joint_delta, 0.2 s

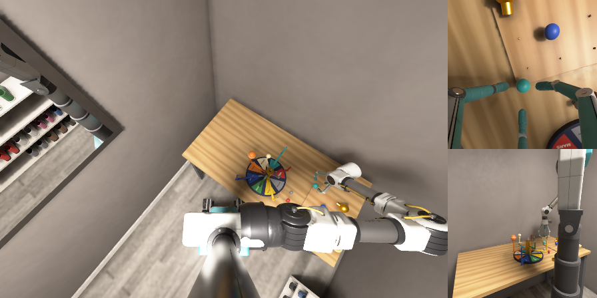R joints 44 97 -95 112 71 -41 -74, 255 -596 857, 0 0 -100, -12 99 0, 55, tips 0 -34 200, 29 17 199, -29 17 199. Torso joints 527. Base. Camera 28 -13 2026, 36 1 -93, 1 -100 -1

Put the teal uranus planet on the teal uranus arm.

R484469484469482530515491t500505500i496498500m504498500 B500500500
